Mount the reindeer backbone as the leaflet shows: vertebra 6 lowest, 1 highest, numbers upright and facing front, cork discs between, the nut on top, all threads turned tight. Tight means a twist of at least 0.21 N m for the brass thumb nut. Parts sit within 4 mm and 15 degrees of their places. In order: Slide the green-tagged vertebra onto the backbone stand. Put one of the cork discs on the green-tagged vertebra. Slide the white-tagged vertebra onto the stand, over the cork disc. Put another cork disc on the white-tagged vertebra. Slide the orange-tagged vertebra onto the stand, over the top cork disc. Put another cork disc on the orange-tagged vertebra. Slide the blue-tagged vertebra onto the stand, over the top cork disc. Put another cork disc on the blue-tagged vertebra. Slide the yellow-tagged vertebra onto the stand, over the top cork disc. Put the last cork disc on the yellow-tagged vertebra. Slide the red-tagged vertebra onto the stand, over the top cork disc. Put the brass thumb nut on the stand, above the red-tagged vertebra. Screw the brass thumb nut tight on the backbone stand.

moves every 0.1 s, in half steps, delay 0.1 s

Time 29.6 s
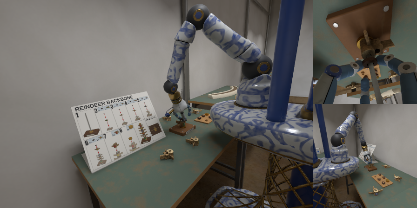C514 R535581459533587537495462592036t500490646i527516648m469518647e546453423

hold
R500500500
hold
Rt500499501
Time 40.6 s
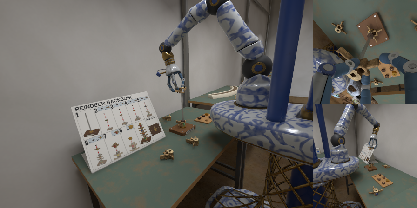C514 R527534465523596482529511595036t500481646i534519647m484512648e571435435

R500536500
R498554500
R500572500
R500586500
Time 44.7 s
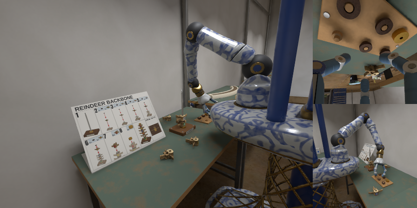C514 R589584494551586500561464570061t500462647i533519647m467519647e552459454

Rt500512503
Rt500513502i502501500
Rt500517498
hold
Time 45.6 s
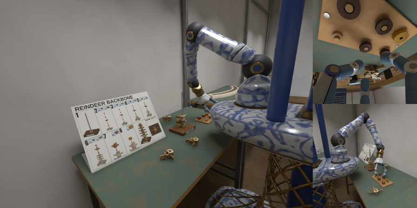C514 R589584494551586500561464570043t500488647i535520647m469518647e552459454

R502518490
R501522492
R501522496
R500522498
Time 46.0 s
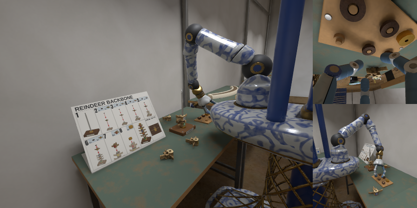C514 R589588493551586500561464570043t500488647i535520647m469518647e550463455

R500520500
R500518502
R500516500
R501508504
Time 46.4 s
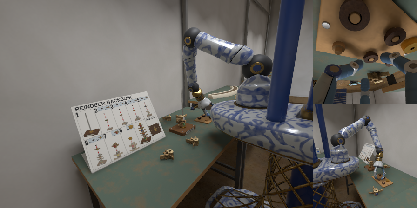C514 R589592493551586500561464570043t500488647i535520647m469518647e549466457

R501502506
hold
R500500502
hold
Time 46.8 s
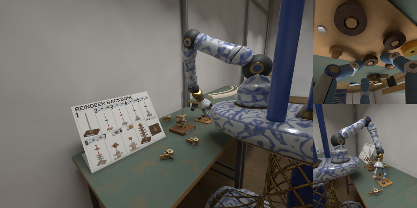C514 R589593494551586500561464570043t500488647i535520647m469518647e549467458

hold
Ri493496500
Ri494496501
Ri494496500
Ri493496500
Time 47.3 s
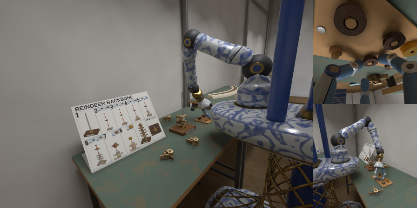C514 R589593494551586500561464570040t500488647i530517648m469518647e549467458

Rt500501499i492496499
hold
Rt500503499
hold
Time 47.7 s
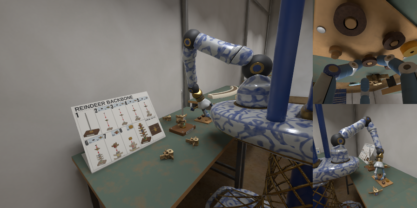C514 R589593494551586500561464570038t500487647i527517648m469518647e549467458

Rt500505499
Rt500505498
hold
hold
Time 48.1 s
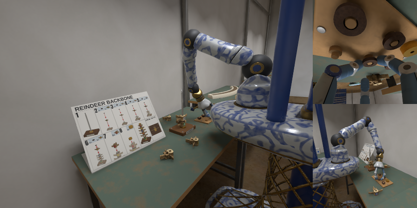C514 R589593494551586500561464570037t500489647i527518648m469518647e549467458

R498472500
R496442497500498500500
R484414489500492500500
R471394479500486500500
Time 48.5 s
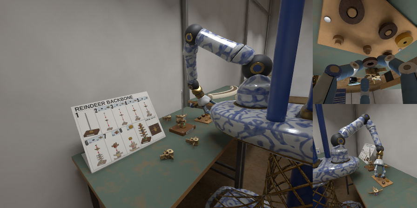C514 R588582493551586502559464572037t500489646i527518648m469518647e552457451

R464384474498482500500
R462384473498478498500
R460386473498474498500
R458388471498472498500
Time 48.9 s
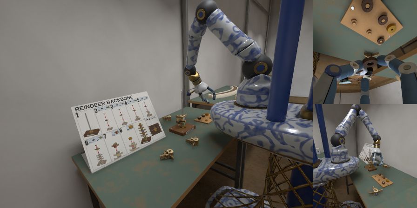C514 R579556487549586510546464581037t500489646i527518648m469518647e564439433

R455388468498472498500
R449392467499472496500
R437402461499474496500
R425416453498476498500
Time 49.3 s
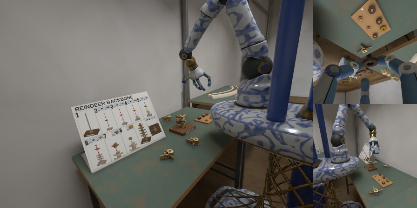C514 R568533480547586520527464589037t500489646i527518648m469518647e583428422

R410438443498482498500
R401462437498486498500
R394484432
R397500435
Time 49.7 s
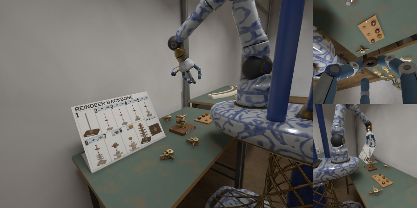C514 R547523467545586525517465592037t500489646i527518648m469518647e580429417

R421510451
R447516467
R473512481
hold
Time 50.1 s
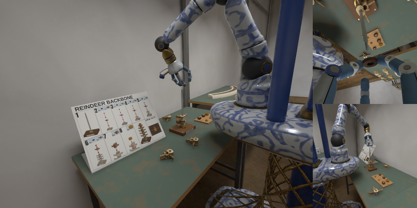C514 R535526458546586524517465592037t500489646i527518648m469518647e571433414

hold
hold
R500514500502500502500
R500526500503500505500
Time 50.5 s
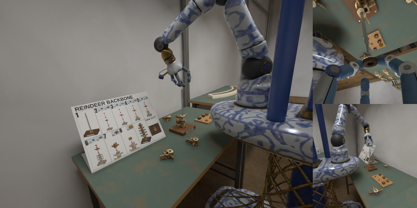C514 R535527458545586524518465592037t500489646i527518648m469518647e571433414

R500528500
R500526500
R500524500
R500526500
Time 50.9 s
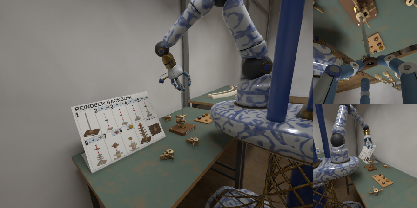C514 R535533458544586525518464592037t500489646i527518648m469518647e569434414

R500534500
R500546500
R500568500
R500586500
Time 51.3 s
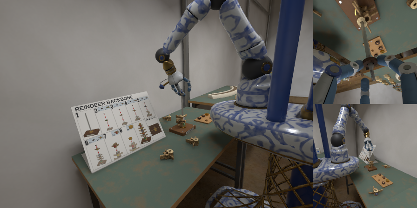C514 R535544458544586525518464592037t500489646i527518648m469518647e562438414

R500594500
R500596500
R500584500
R500568500
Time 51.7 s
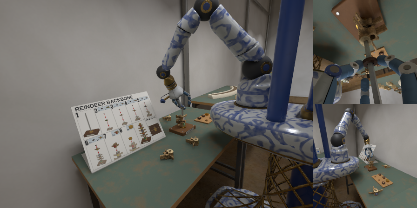C514 R534565458544586525518464592037t500489646i527518648m469518647e550448414

R500548500
R500528500
hold
R500502500
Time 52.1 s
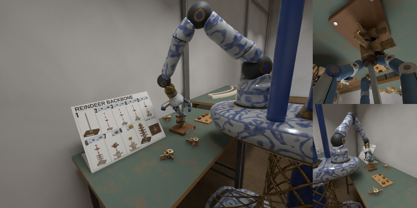C514 R534572458544586525518464592037t500489646i527518648m469518647e546452415

hold
hold
R500498500t500499500i496496499
R498494498t500499500i499499500
R483480491i501500500
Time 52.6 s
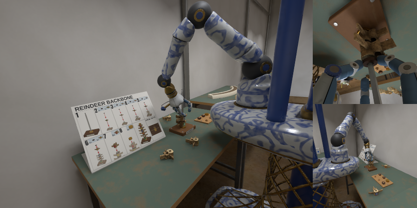C514 R534571458544586525518464592038t500488647i526518648m469518647e546452415

R467462480i502501500m499501500
R455442464t500498500i503502500m498501500
R455426454t500486500i506502499m493504500
R483408455t500477500i509504499m489506500
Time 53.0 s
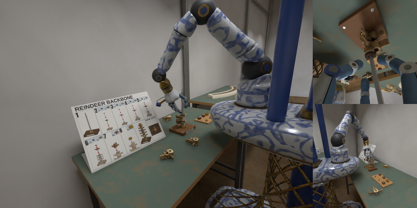C514 R526559451543587525518464592044t500484647i530519648m467520647e550448411

R519394460t500478500i509504499m489506500
R536386465t500486500i505502499m494503500
R538384468i501499500m499501500
R534384475498502500500i498498500m502499500
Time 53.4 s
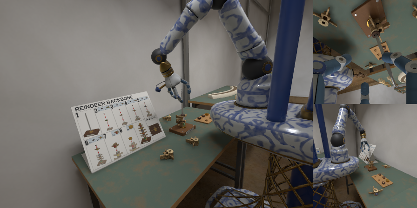C514 R531535443543587525518464592071t500462647i537522647m458525647e568434409

R534384491498504502500i496498500m503498500
R526396529497508506500i497498500m504498500
R512418565495512507500m504497500
R495462594492516509500m504497500
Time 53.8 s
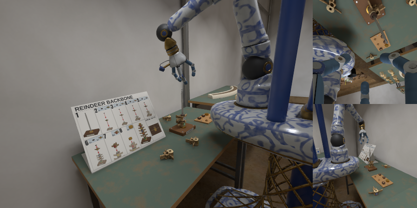C514 R536513448539590521525468592066t500462647i534520647m461523647e584428414

R484502611494516511500m504497500
R476538610496516513500m504498500
R474562599495518517500m504498500
R473578589495518519500
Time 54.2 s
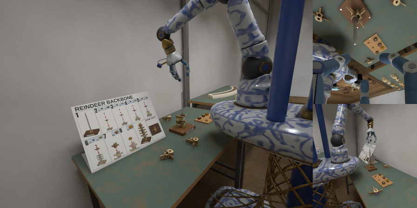C514 R531520470532594511539476589062t500462647i534519647m465520647e573432421

R473590579495518519500
R473596567497518520500
R472602560498518522500
R474604561498518522500
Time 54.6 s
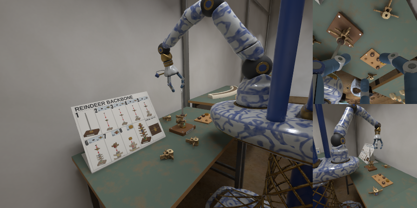C514 R524540485520598504554486583061t500462647i534519647m467519647e561441431

R474602561499518520500
R472604558499518520500
R472606558499516518500
R474604559501514516500
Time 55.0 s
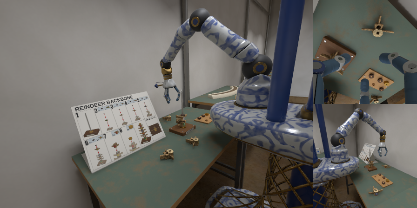C514 R517563498508600500566495575061t500462647i534519647m467519647e552453444

R475598555502512514500
R479578541500508512500
R487554528501504508500
R495528515
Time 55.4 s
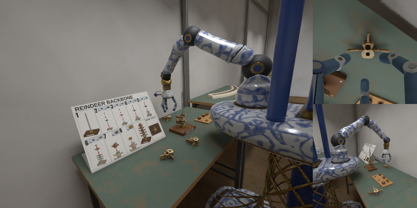C514 R513580507500600499571500571061t500462647i534519647m467519647e548466455

hold
hold
hold
R500516500t500501499i498499499m502499499
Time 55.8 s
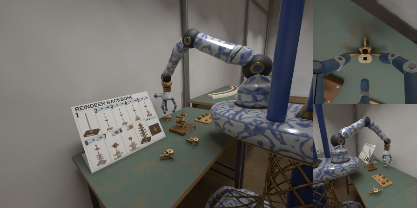C514 R513581508499600500571501571061t500462647i534519647m467519647e547466455

R500532500t500507499i491495498m509495498
R502536500t500502500i498499500m503499500
R502530500t500504500i495497499m506497499
R502526500t500500501i501501501m498501501
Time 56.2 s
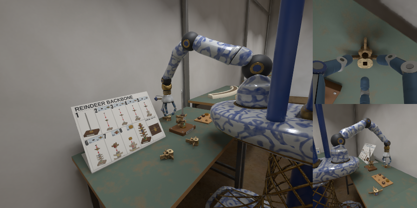C514 R513588508500600500571501571051t500466646i529517646m472516646e546471457

R500524500
R500522500t500499500
R500518500
hold
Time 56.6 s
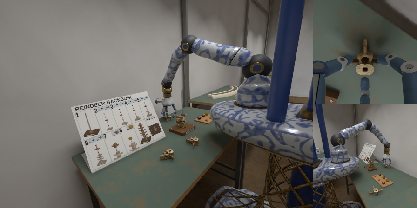C514 R513593508499600500571501571052t500466647i529517647m471517647e545474459

hold
hold
Rt500503500i497498500m503498500
R500500500t500505500i495497500m505497500
hold
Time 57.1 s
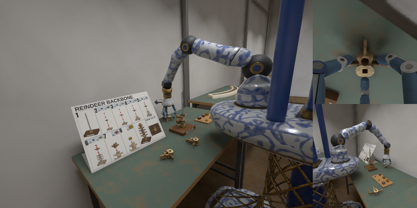C514 R513593508499600500571501571048t500468646i527516647m473516647e545474459

Rt500505500i495497500m505497500
Rt500505500i495497500m505497500
Rt500505500i495497500m505497500
Rt500505500i495497500m505497500
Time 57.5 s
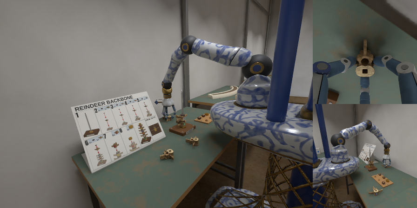C514 R513593508499600500571501571035t500474646i522513647m478512647e545474459

Rt500505500i495497500m505497500
Rt500505500i495497500m505497500
Rt500505500i495497499m501500499
Rt500502499i496498498m505498498
Rt500506497i490494495m512494494
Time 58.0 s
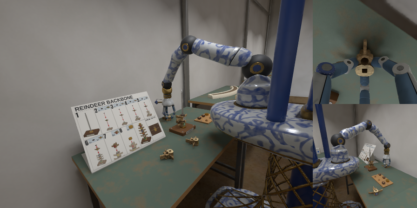C514 R513593508499600500571501571027t500479647i518510647m480511648e545474459

Rt500511494i484491491m518490491
Rt500511495i485492492m516491492
hold
Ri485493492
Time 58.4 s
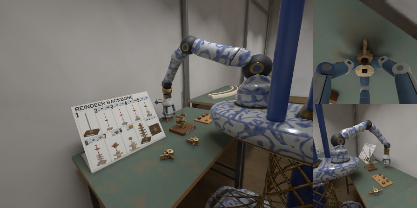C514 R513593508499600500571501571025t500480646i518509647m482510647e545474459

hold
hold
R500480500502496500500
R500460500502486500500
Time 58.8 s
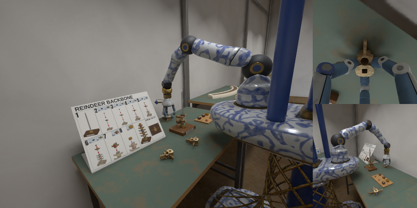C514 R513592508499600500570500572025t500480646i517509646m482510647e545473458

R500444498500464500500
R500444498498442500500t500511495i484493492m516490491
R500484498500434500500t500512495i483492491m517490491
R500532498500436500500
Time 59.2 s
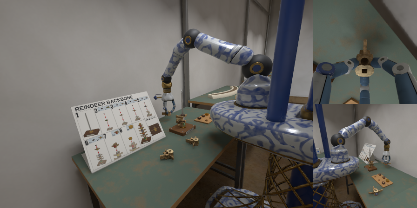C514 R513583507499600501539500592025t500480646i517509646m482510647e550466458

R498548500500450500500i483493491
R500538500500466500500
R500526500500480500500
R502520500500490500500
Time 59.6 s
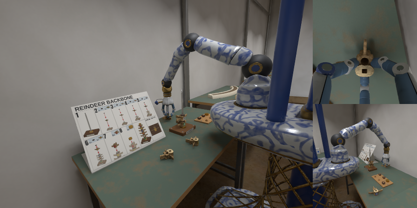C514 R512591507499600500511500599024t500480646i517509646m482510647e549471462

R500510500500496500500
hold
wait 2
Rt500506497i491496496m509495496
Rt500499500i499500500m501500500
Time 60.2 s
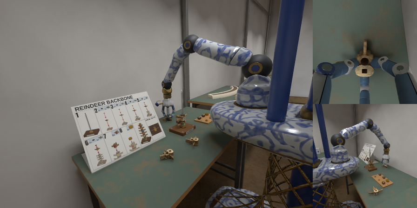C514 R512593507499600500509500600025t500480646i517509646m482510647e549472463

Ri501501500m499500500
R500494500t500499500i501501500m499501500
R496472497t500498500i502501500m498501500
R491450494500494498500t500497500i502501500
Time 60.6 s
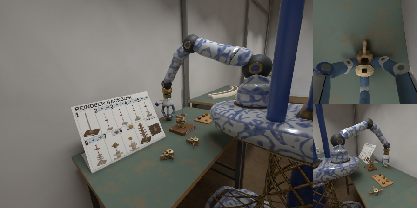C514 R512592507499600500509500600029t500478646i519511647m480511647e549471462

R483454491495468491500t500491500i508505500m493504499
R481472493492440485500t500487500i512507500m489507499
R483486495493426481500t500488500i512507500m489507500
R487492494496420477500
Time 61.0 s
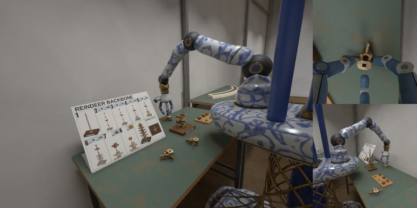C514 R509583506507600498478503597048t500467646i527515647m472516646e548471461

R489494494498420475500
R491496494502426476500
R493496495503440482500
R495496495504458488500
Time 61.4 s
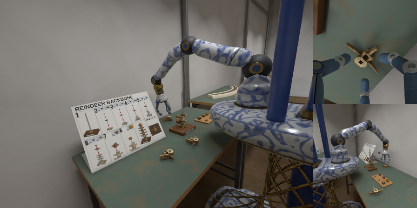C514 R507582504523597507429512570060t500462646i533519647m467519647e544475457

R496498497503478494500
hold
hold
hold
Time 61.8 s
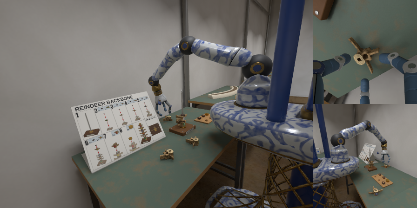C514 R507582504525596512420514559060t500462646i533519647m467519647e543475456

Rt500511500i501501500m510494500
hold
hold
hold
hold
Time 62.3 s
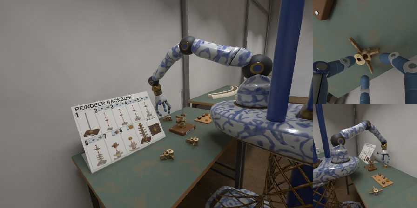C514 R507582504525596512420514559046t500473646i534519647m477513647e543475456

hold
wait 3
R498518500
R498534500500498500500
R498536500
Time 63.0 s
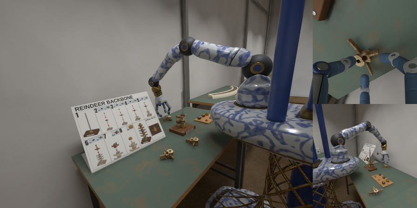C514 R506586504525596512420514559046t500473646i534520647m477513647e542477456

R500528498
R500522498
R500522500
R500522500
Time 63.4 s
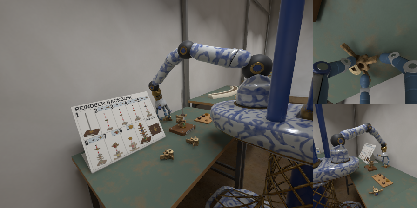C514 R506592504525596512420514558046t500473646i534520647m477513647e541481457

R500518500
R504510503
R506502503
hold
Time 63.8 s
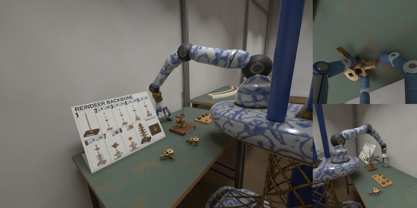C514 R507594504525596512420514558045t500473646i534520647m477513647e540483458

hold
hold
Rt500508500m508496500
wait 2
Rt500505500m506495499
